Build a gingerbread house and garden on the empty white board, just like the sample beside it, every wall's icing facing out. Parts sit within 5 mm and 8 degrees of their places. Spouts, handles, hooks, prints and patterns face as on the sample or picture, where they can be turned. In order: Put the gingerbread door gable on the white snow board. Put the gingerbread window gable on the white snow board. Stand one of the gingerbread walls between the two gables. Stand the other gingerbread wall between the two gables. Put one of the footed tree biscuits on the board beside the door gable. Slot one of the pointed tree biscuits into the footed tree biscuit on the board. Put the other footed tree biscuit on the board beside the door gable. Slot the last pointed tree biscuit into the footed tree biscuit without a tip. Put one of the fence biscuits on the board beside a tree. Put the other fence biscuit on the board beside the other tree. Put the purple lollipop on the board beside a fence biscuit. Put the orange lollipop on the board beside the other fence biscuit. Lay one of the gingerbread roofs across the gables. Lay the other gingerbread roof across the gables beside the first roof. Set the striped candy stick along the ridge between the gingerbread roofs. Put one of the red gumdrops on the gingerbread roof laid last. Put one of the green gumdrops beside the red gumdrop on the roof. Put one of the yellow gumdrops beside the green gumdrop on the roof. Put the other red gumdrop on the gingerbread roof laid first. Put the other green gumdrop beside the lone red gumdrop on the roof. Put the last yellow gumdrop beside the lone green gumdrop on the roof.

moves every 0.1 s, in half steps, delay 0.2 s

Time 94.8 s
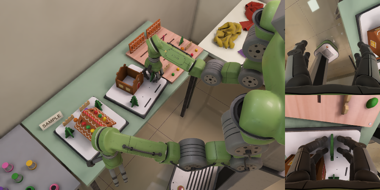C555 R516768464499600499585500447023t518481646i518519646m482520647r482480646e585717430 L472740329500600500458500591126t518574647i518426647m482426647r482574647e545704326

R503454503
R510436509
R518426521498502501500
R535428543495504504500
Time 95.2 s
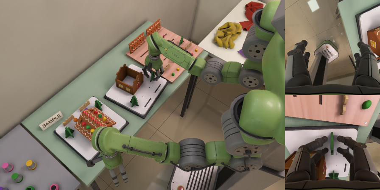C555 R516762465499600499585501447024t518480646i518520646m482520647r482480646e584714430 L472740329500600500458500591126t518574647i518426647m482426647r482574647e545704326

R551442564489504506500
R569458588484506510500
R583476604483508513500
R590486612481510513500
